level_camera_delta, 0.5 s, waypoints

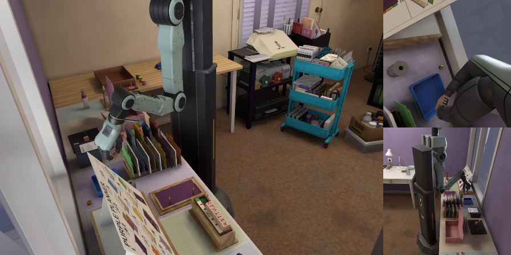R -354 712 970, -8 91 40, -60 28 -75, 8, tips 19 38 148, 21 76 150, 8 54 76, -14 51 67. Base. Camera 888, -2 52 85, 100 4 0

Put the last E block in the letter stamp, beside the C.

R622513398446518528492t502515496i503485496m500500500r500500500
